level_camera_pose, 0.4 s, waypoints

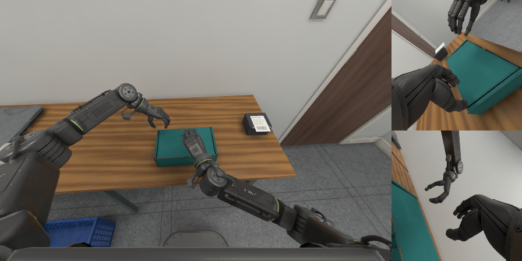R -23 462 337, -7 57 82, -54 -71 45, 34, tips 13 16 105, 17 62 105, 4 62 105, -10 64 102, -23 65 92. L -168 496 439, 1 100 0, -100 1 -6, 40, tips 12 -13 104, 18 -65 105, 3 -66 105, -11 -67 102, -23 -68 92. Base. Head 0 50. Camera 639, 0 77 64, 100 0 0
R494615334493557582446429545034t500500500i500500500m500500500r500500500l500500500 L458624360501600500400501494040t500500500i500500500m500500500r500500500l500500500 B500500500 E500500

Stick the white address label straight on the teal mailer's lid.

R532619357489555583465420548034l500501500 L458624360501600500400501493040
